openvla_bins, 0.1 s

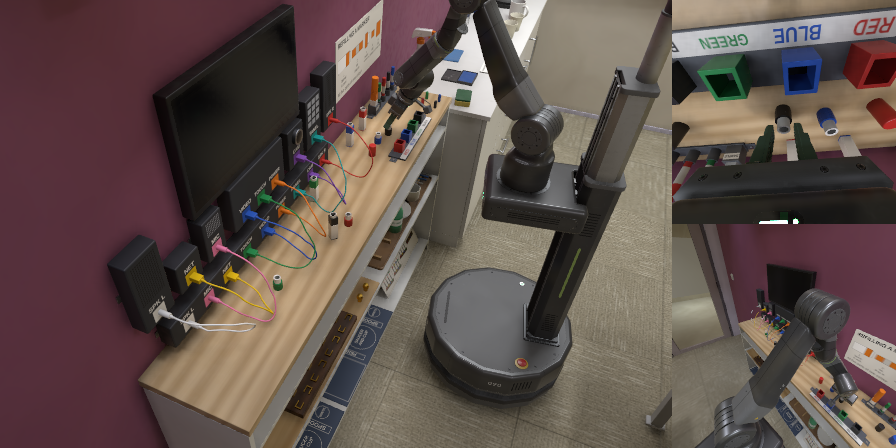R 192 -367 1992, -39 55 74, -42 61 -67, 27. Base. Camera 1113, 0 -74 -67

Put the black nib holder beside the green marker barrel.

128 128 128 128 128 128 57 128 128 128
